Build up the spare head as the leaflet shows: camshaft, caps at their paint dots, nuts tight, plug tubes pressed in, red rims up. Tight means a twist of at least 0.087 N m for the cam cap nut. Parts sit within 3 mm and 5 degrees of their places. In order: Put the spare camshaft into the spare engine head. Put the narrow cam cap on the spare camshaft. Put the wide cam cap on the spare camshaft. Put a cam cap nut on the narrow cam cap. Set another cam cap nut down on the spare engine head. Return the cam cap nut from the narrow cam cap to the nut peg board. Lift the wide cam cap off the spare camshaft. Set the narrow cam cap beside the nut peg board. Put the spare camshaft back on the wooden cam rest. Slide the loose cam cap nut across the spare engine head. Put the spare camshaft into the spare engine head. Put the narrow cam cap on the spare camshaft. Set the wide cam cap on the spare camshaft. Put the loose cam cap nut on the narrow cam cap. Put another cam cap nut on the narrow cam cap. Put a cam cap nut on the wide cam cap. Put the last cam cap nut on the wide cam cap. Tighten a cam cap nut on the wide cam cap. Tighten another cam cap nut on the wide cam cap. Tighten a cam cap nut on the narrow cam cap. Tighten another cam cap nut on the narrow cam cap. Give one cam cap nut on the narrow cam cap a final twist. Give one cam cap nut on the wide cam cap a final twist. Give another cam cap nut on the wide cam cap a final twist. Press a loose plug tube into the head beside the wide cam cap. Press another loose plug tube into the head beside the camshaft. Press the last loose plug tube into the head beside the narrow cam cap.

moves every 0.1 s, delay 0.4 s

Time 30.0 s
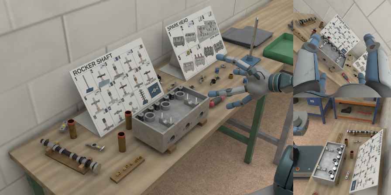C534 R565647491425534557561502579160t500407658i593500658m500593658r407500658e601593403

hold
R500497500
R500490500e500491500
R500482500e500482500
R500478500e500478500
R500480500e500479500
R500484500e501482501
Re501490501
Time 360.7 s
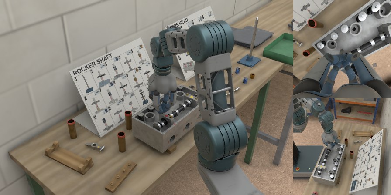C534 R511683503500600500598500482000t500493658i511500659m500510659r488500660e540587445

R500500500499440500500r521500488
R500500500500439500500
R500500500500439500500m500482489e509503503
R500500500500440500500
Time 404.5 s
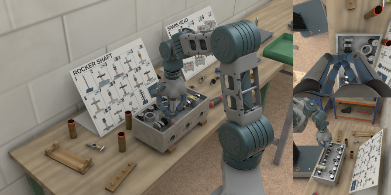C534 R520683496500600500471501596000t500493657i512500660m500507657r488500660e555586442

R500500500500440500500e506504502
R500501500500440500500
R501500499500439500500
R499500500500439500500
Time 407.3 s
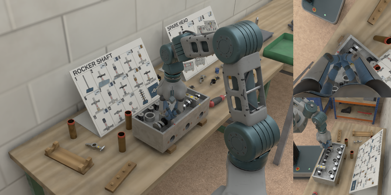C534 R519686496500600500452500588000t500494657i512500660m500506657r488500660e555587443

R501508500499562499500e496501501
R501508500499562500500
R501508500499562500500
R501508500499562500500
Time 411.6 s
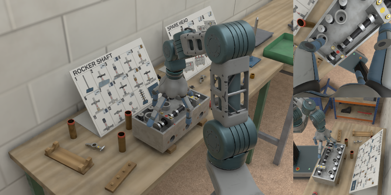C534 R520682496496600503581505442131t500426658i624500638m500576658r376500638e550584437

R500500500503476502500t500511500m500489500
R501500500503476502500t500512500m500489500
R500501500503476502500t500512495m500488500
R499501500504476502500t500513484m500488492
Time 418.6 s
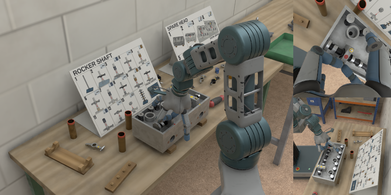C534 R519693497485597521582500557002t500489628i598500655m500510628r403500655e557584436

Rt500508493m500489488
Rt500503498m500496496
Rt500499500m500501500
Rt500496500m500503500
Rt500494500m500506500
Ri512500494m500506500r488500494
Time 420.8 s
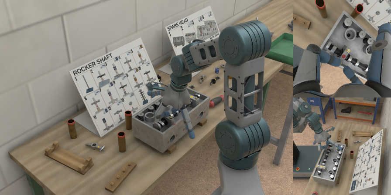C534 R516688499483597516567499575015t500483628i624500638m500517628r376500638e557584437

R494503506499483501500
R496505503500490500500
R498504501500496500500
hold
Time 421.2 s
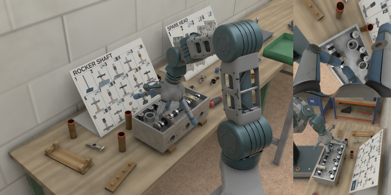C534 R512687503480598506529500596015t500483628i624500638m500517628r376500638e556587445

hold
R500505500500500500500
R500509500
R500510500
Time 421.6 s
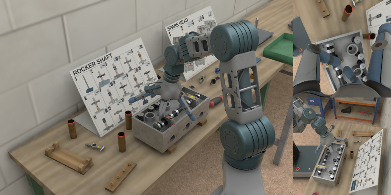C534 R511689504480598504520500598015t500483628i624500638m500517628r376500638e555588448

R500508500
R500505500
hold
hold
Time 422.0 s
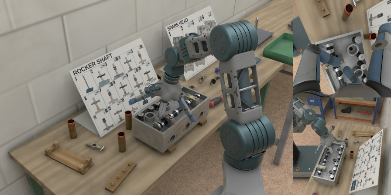C534 R511691504480598503520501598015t500483628i624500638m500517628r376500638e554589449

Rt500505500m500495500
hold
Rt500505500m500495500
Rt500505500m500495500
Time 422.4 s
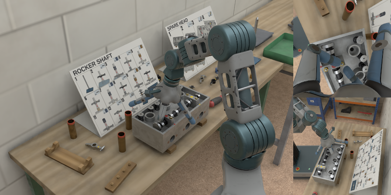C534 R511693504480598504520501598014t500483628i624500638m500517628r376500638e554589450

Rt500505500m500495500
Rt500500499m500495500
Rt500502497m500497496
Rt500503496i498500501m500496495r502500501
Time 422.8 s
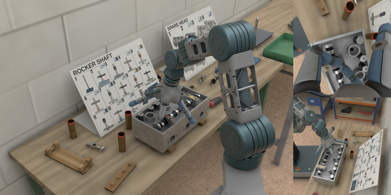C534 R511693504480598504520501598003t500489628i624500638m500511628r376500638e554589450

Ri497500502m500497496r503500502
Ri496500503r504500503
Ri496500504m500496496r504500504
hold
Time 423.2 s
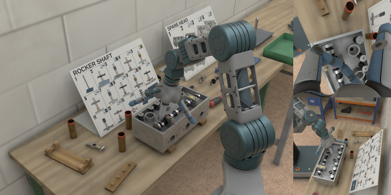C534 R511693504480598504520500598002t500490628i623500639m500510628r377500639e554589450

Rt500504497i495500504m500495495r505500504
hold
Rt500505496i498500502m500494494r502500502
Ri496500503m500493494r504500503
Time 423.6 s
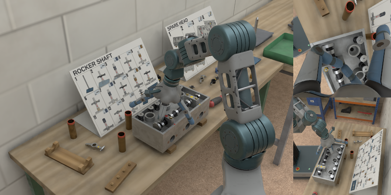C534 R511693504480598504520500598002t500490628i619500643m500510628r381500642e554589450

hold
Rt500506495i498500501m500492492r502500501
Ri498500501r502500501
Ri497500502m500491491r503500502
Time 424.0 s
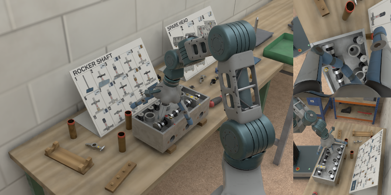C534 R511693504480598504520500598002t500490628i615500646m500510628r385500646e554589450

Rt500506494i495500503r505500503
hold
Rt500507494i496500503m500490490r504500503
hold
Rt500508493i497500502m500489489r503500502
Ri499500500m500488488r502500501
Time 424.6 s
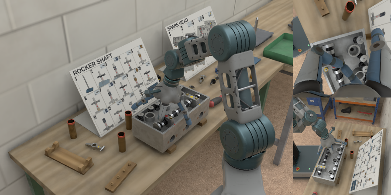C534 R511693504480598504520500598002t500490628i609500650m500510628r391500650e554589450

hold
Rt500508492i498500501m500487487r502500501
R500500500500506500500t500509492i496500502r503500501
R500500500500513500500
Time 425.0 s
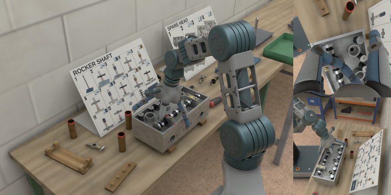C534 R511693504480598504520500598002t500490628i606500652m500510628r395500652e554589450

R500500500500517500500t500509491i496500502m500486486r504500502
R500500500500517500500
R500500500500517500500t500510491i496500502m500486485r504500502
R500500500500516500500
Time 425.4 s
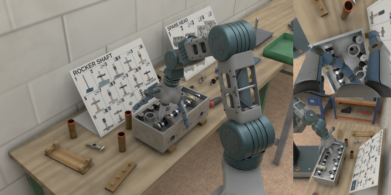C534 R511693504480598506529500596002t500490628i603500653m500510628r397500653e553589449

R500500500500516500500
R500500501500517500500
R500500501500517500500
R500500500500517500500
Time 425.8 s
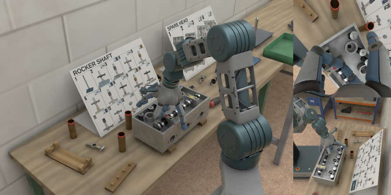C534 R511693504482598510551500586002t500490628i599500655m500510628r401500655e552587447

R500500500500516500500
R500500500500515500500
R500500500500510500500
hold
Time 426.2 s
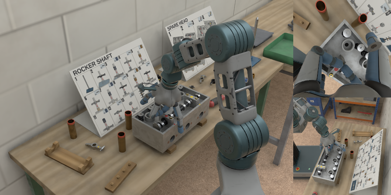C534 R511693504486598515573500568002t500490628i598500655m500510628r402500655e550587445

hold
Rt500507493m500488488
Rt500503498m500496497
Rt500499500m500501500
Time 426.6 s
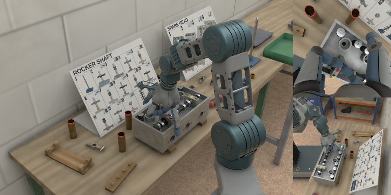C534 R511693504487598517580500560002t500490628i598500655m500511628r402500655e549586444

Rt500497500m500504500
Rt500494500m500506500
Rt500494500i512500493r488500493
R500500500i515500491r482500489
Ri515500491m500501499r482500489
Ri513500491r485500490
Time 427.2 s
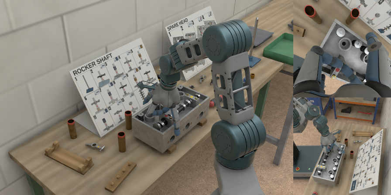C534 R511693504487598517580500559005t500488628i598500655m500512628r402500655e549586444

Ri510500493r491500493
Ri509500493r494500495
Ri506500495r497500497
Rr498500498
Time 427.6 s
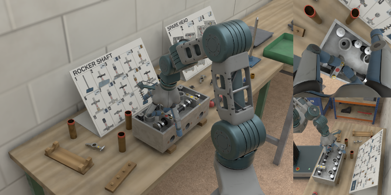C534 R511693504487598517581500559014t500483628i614500646m500516628r383500644e549586444

R501499501
R504491504500498500500i501500499r499500499
R510482511500494500500
R523483525500487500500
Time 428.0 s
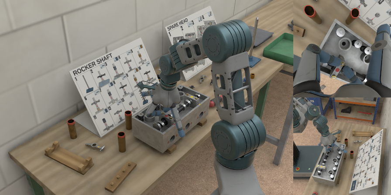C534 R511693504487598516581500559014t500483628i623500639m500516627r377500639e549586444

R534490538499480499500
R541496545499476499500e523515532
R541498545500475500500
R539500541501477501500
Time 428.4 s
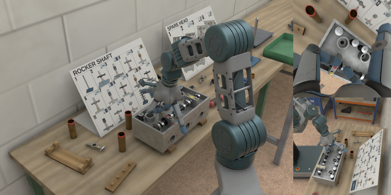C534 R515687509486598515574500567014t500483628i624500638m500516627r376500638e553586445

R533502536501481501500
R523506525500487501500
R513508514500493501500
R505506506501497500500
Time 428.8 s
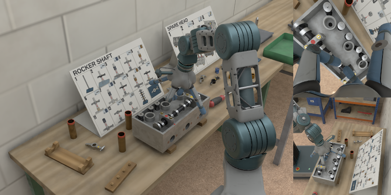C534 R532686528482598509546500589014t500483628i624500638m500516627r376500638e561594459

hold
hold
hold
R500503499500498500500
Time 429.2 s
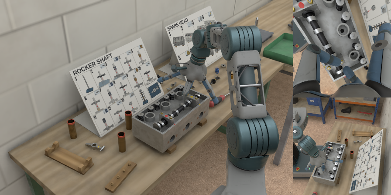C534 R538689536480598506534501594014t500483628i624500638m500516627r376500638e565599467

R500506499500495500500
R500509500500496500500
R500510500500498500500
hold
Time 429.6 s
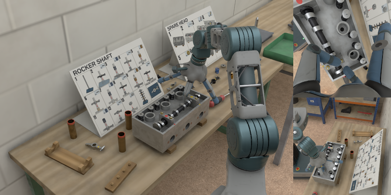C534 R539689536480598507532500595014t500483628i624500638m500516627r376500638e565599466

hold
R500500500
Rt500505499m500495500
hold
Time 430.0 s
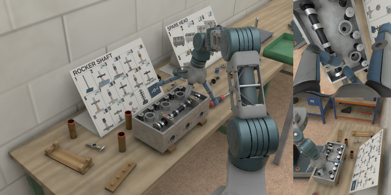C534 R539693536480598506528500596014t500483628i624500638m500516627r376500638e565600468

Rt500505499m500495500
Rt500505500m500495500
Rt500505500m500495500
Rt500505500m500495500
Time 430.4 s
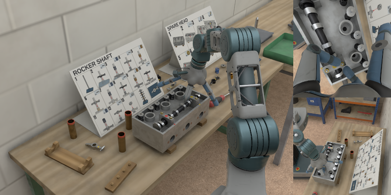C534 R539693536480598506528500596008t500486627i624500638m500513627r376500638e565600468

Rt500502498m500497497r501500500
Rt500505493i497500502m500491490r505500505
Rt500508489i494500505m500486484r507500506
Rt500509490i493500506m500485484r507500505
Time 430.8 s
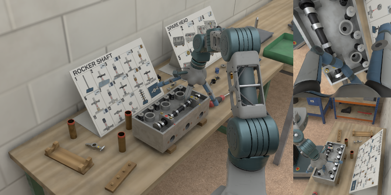C534 R539693536480598506528500596001t500490629i624500638m500510629r376500638e565600468

Rt500510490i493500505r507500505
Ri493500505r507500505
Ri493500505r507500505
Ri493500505r507500505
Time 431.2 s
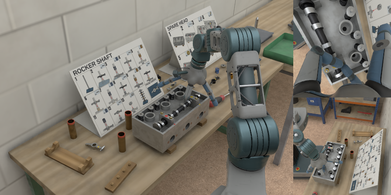C534 R539693536480598506528500596002t500489628i620500641m500510628r381500643e565600468

Ri493500505r507500505
Ri493500504r507500504
Ri493500504r508500504
Ri493500504r506500503
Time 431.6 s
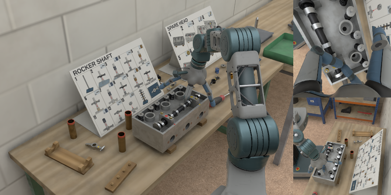C534 R539693536480598506528500596002t500489628i612500648m500510628r389500648e565600468

Ri493500503r506500503
hold
hold
hold
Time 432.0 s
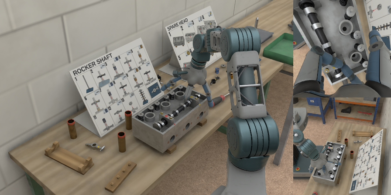C534 R539693536480598506528500596002t500489628i603500653m500510628r399500654e565600468

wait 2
R500500500500507500500
R500500500500513500500
R500500500500516500500
R500500500500517500500
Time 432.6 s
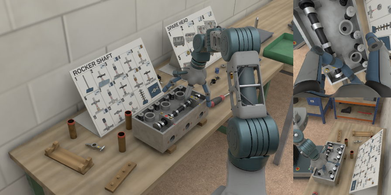C534 R539693536480598506528500596002t500489628i598500655m500510628r402500656e565600468

R500500500500517500500
R499500500500516500500
R499500500500516500500
R500500500500517500500
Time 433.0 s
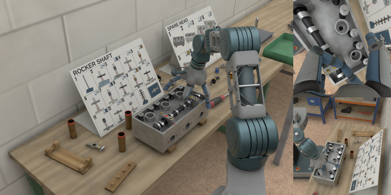C534 R539693536482598510546500589002t500489628i598500655m500510628r402500656e564598466

R500500500500517500500
R500500500500517500500
R500500500500516500500
R500500500500515500500e499499498
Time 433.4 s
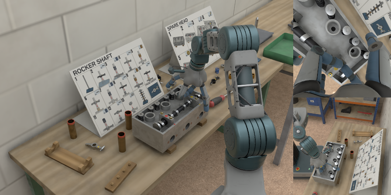C534 R539693536484598514566500575002t500489628i598500655m500510628r402500656e562596464

R500500500500510500500
hold
hold
Rt500508493m500488488
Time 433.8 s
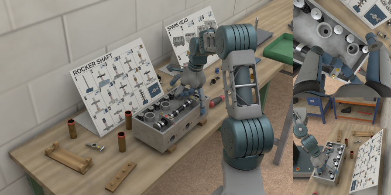C534 R539693536488598517582500557002t500489628i598500655m500510628r402500656e560595462

Rt500503498m500496497
Rt500499500m500501500
Rt500496500m500504500
Rt500494500m500506500
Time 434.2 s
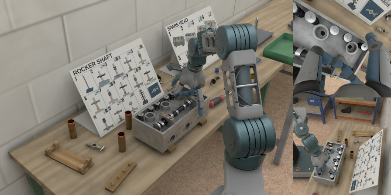C534 R539693536489598518585500552002t500489628i598500655m500510628r402500656e560595462

Rt500495500i512500494m500506500r487500493
Ri515500492r485500491
Ri519500489r482500489
Ri514500490r486500490
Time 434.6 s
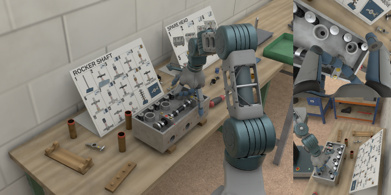C534 R539693536489598518585500552010t500485628i598500655m500514628r402500656e560595462

Ri512500491m500500499r488500491
Ri507500494
Ri505500496r495500496
hold
